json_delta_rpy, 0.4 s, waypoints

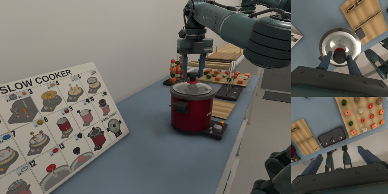R 415 -113 286, 0 0 -100, 0 -100 0, 110. L 410 377 215, 0 1 -100, -65 -76 -1, 47. Base. Camera 73 949 399, 66 -64 -38, -71 -70 -4

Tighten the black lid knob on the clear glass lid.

{"right": {"position": {"x": -0.1, "y": -0.1, "z": 0.0}}, "left": {"position": {"x": 0.1, "y": -0.3, "z": -0.5}, "rotation": {"roll": 0.0, "pitch": -0.1, "yaw": 52.7}}, "base": {"forward": -0.2, "left": 0.1, "turn_left": 0.0}}
